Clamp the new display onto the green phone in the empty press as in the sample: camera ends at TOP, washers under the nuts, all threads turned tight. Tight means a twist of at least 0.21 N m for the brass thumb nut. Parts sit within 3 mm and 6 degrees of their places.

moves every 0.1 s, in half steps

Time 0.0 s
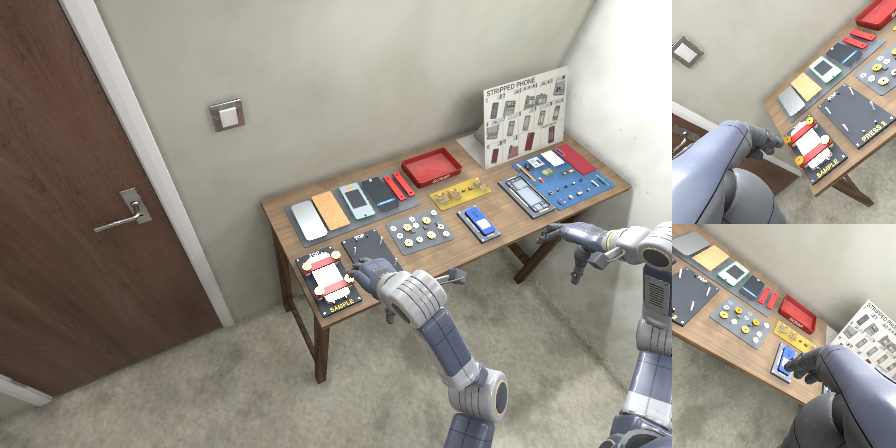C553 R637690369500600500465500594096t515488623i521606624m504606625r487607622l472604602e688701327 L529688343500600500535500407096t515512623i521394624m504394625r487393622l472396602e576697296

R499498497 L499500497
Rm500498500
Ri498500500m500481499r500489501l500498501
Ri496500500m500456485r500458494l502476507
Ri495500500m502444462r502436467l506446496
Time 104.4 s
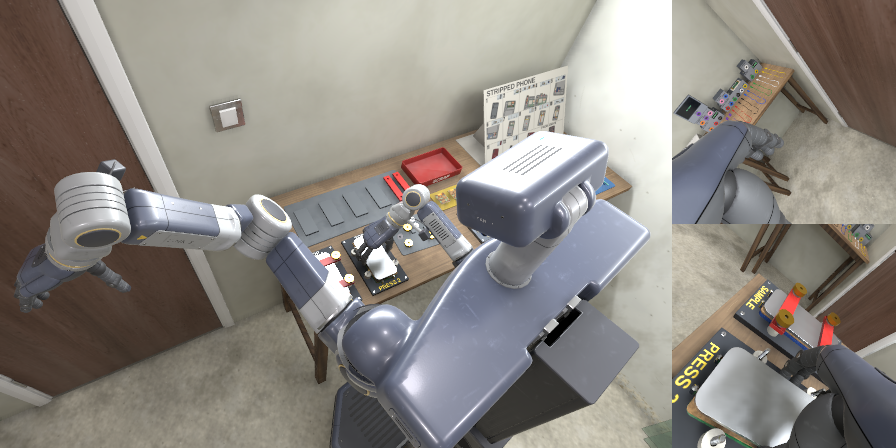C553 R540758412501600501410501456071t516505624i524591626m506591625r489542556l478541551e611738378 L407641320500600500600500503096t515512623i521394624m504394625r487393622l472396602e471645353

R503502500
R503506500
hold
R501502498
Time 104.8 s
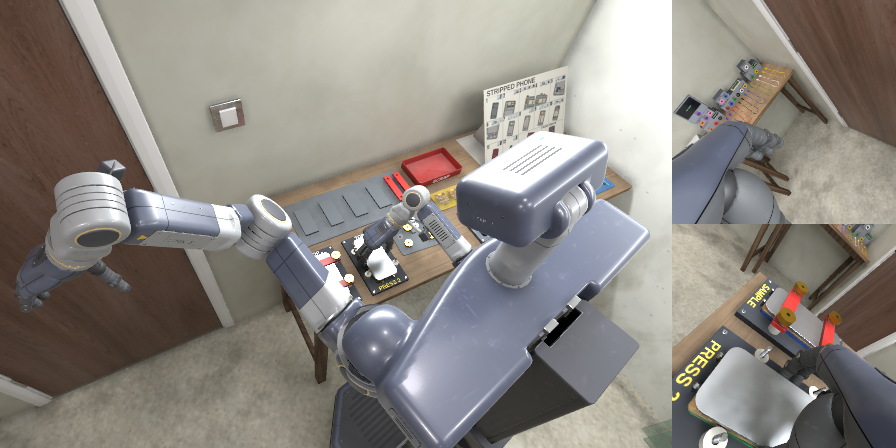C553 R540759412501600501410501456071t516505624i524591626m506591625r489542556l478541551e611738377 L407641320500600500600500503096t515512623i521394624m504394625r487393622l472396602e471645353

R501504498
R501504498
R503502500
hold
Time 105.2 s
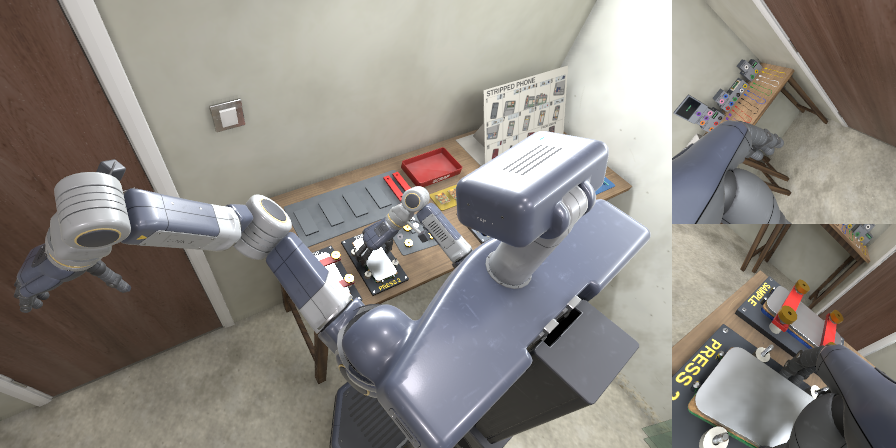C553 R540760412501600501410501456071t516505624i524591626m506591625r489542556l478541551e611738376 L407641320500600500600500503096t515512623i521394624m504394625r487393622l472396602e471645353

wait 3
R502500497t500506500i500497500m500497500
Rt500499500i500499500m500499500
Rt500498500i500502500m500502500
Rt500498500i500503500m500503500
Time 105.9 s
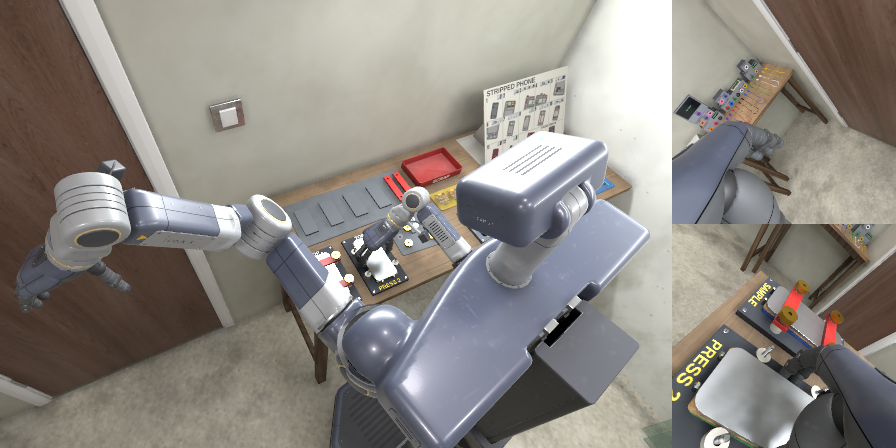C553 R540760412500600501410501456075t515502624i524592625m506592625r489542556l478541551e611738376 L407641320500600500600500503096t515512623i521394624m504394625r487393622l472396602e471645353

Rt500498500i500504500m500504500
Ri500502500m500502500
Rt500497500i500499500m500501500r500499502l500500502
Rt500498500i500499500m500499500l500499503
R503496500t500497500i500501500m500501500r500498506
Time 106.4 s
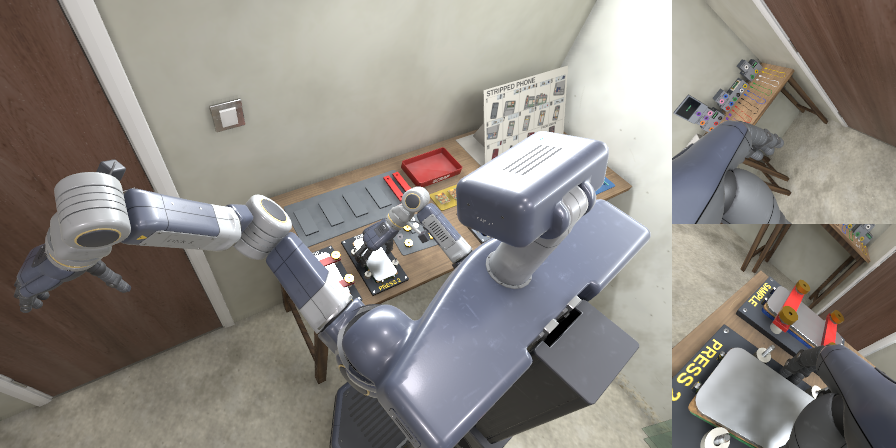C553 R540760412501600501410501456080t515499624i524594625m506595626r490541558l478540553e611738376 L407641320500600500600500503096t515512623i521394624m504394625r487393622l472396602e471645353

R503494500i500502500r500499504l501499505
R502482504500504500500
R504466511500508500500r500500502
R513458525500516500500r500500502l500500502
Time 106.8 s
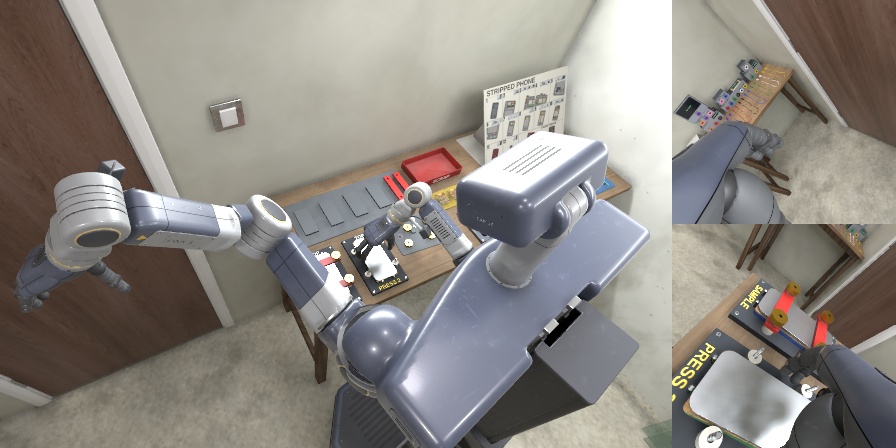C553 R541754414501600501408501460083t515498624i524596625m506596626r490540563l478540557e611737379 L407641320500600500600500503096t515512623i521394624m504394625r487393622l472396602e471645353

R520462546500528500500l500500502
R525472559500536500500r500500502
R528482566500538500500r500500502
R528490569500536500500
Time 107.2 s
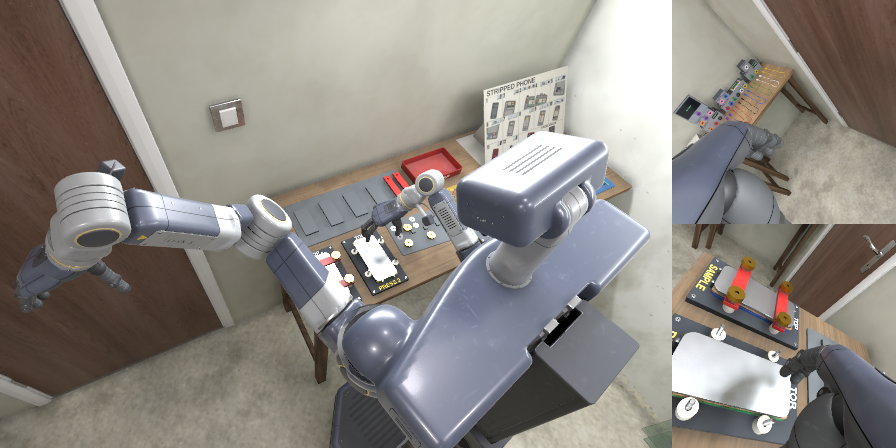C553 R546749427501600500401501486083t515498624i524596625m506596626r490540565l478540559e612737383 L407641320500600500600500503096t515512623i521394624m504394625r487393622l472396602e471645353

R528496569500536500500
R528500569502538501500
R528500569502538501500
R529498567500536500500
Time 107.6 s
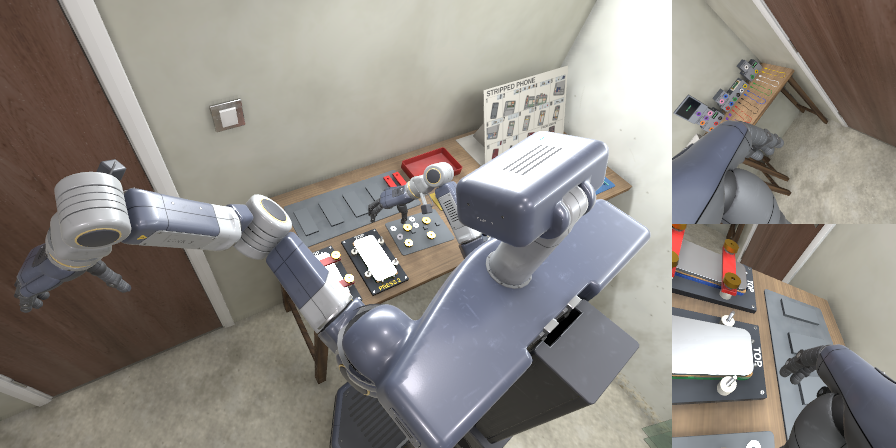C553 R552749443500600500401500515083t515498624i524596625m506596626r490540565l478540559e613736386 L407641320500600500600500503096t515512623i521394624m504394625r487393622l472396602e471645353

R529500567500536500500
R528500569502536501500
R528498569503536500500
R528498566501536498500
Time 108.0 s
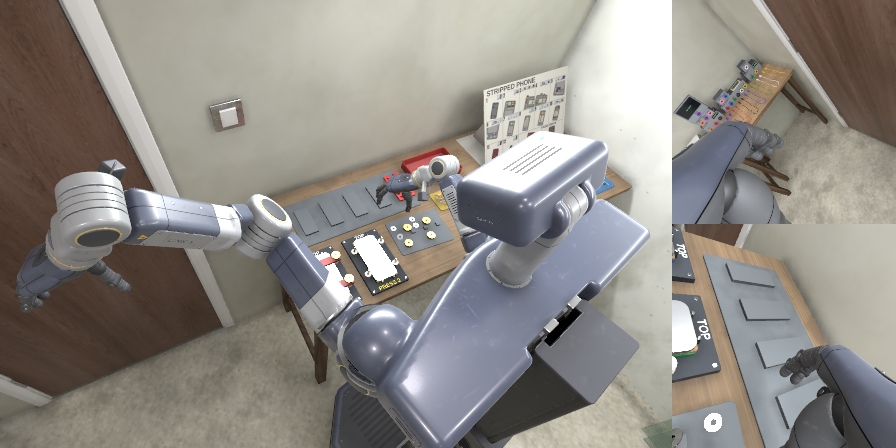C553 R558749459501600500409501541083t515498624i524596625m506596626r490540565l478540559e614734390 L407641320500600500600500503096t515512623i521394624m504394625r487393622l472396602e471645353

R528500566500536500500
R526500568502538501500e509488527
R528498569502538501500e508486529
R529500567501536498500
